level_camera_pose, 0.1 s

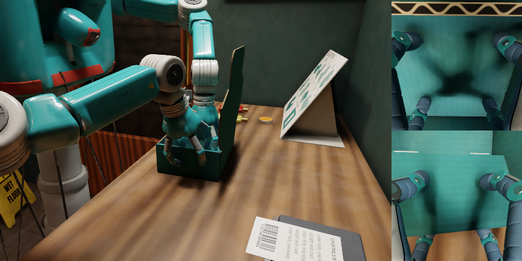R -5 277 584, 27 92 29, 52 11 -85, 72, tips 0 -45 124, 40 0 123, 0 40 123, -40 0 124. L 26 325 735, 0 100 -1, -49 1 87, 96, tips 0 55 123, 55 0 123, 0 -55 123, -54 0 123. Base. Camera 340, 0 35 94, 100 -1 0
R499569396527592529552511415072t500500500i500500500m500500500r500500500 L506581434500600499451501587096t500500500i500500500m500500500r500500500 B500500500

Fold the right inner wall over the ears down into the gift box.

R499571396528593522551504414057t500508499i493500499m500493499r507500499 L506584434500600499451501587096i500500501r501500501
